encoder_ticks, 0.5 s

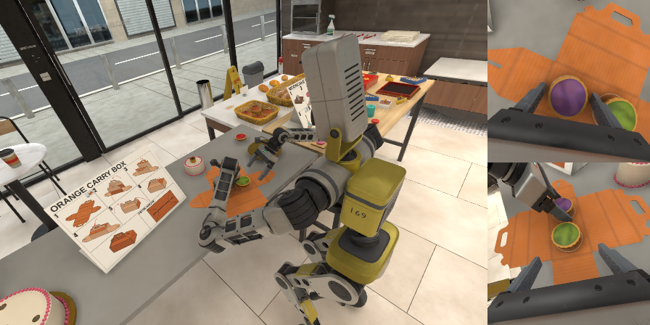R joints 53 38 -59 113 -110 61 -6, 443 -11 56, 25 66 -71, 94 -35 0, 108. L joints 53 36 -55 109 -135 91 47, 500 139 21, 42 -7 -90, -17 -99 0, 84. Torso joints 318. Base. Camera -196 607 781, 60 -53 -60, -71 -70 -10
2657,2482,1371,3336,799,2741,1981,108,2647,2455,1418,3285,511,3085,2579,84,318,0,0,2048

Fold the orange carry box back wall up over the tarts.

2656,2482,1371,3337,798,2741,1981,108,2662,2463,1432,3316,533,3119,2590,84,318,0,0,2048
